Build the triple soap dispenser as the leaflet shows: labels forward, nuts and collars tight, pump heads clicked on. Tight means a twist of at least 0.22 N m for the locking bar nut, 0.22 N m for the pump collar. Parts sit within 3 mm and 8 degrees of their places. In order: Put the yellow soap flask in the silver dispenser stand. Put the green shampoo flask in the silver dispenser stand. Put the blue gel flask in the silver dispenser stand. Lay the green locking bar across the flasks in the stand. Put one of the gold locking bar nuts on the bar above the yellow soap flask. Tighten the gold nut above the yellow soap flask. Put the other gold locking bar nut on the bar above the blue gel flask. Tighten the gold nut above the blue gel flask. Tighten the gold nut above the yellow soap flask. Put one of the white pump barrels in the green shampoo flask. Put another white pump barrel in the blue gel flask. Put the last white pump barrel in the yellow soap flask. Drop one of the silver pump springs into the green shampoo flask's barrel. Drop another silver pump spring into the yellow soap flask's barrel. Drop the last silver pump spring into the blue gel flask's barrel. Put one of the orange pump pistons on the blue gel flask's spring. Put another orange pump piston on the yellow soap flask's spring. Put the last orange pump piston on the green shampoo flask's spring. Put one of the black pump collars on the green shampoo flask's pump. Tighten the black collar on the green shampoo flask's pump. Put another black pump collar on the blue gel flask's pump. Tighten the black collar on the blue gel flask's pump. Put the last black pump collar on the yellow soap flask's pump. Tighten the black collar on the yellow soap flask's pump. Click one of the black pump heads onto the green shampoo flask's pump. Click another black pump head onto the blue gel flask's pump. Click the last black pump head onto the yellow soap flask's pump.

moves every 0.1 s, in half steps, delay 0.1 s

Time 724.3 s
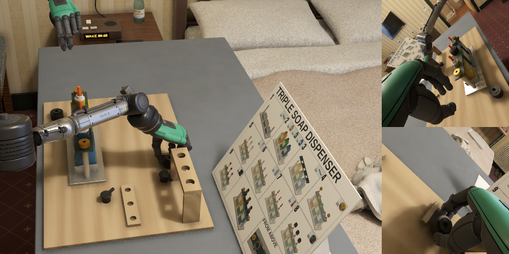C535 R495719529500600500593500538028t515524625i523565625m507568626r490540558l479540553e420654455 L418676602517596477465528589020t515471625i524436625m506436626r490460566l479461559e323656641

R485468499500484500500r499501498
R472458497500472500500t500510498r499501499
R459452492500460500500i499495499l500501499
R447448493500450500500t500511498r500502499
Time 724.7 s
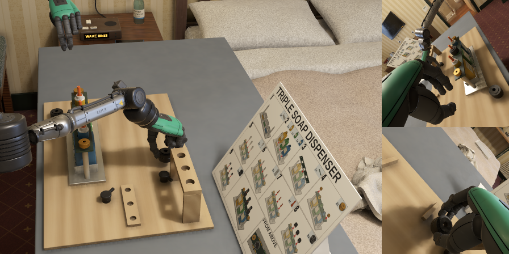C535 R491712529501600499586500551027t515524625i524565625m506567626r490542557l478541551e419651451 L418676602517596477465528589020t515471625i524436625m506436626r490460566l479461559e323656641

R441448492500442500500t500512497m500493497
R438452493501436503500e486498452
R437452492501434503500
R437450492499434502500
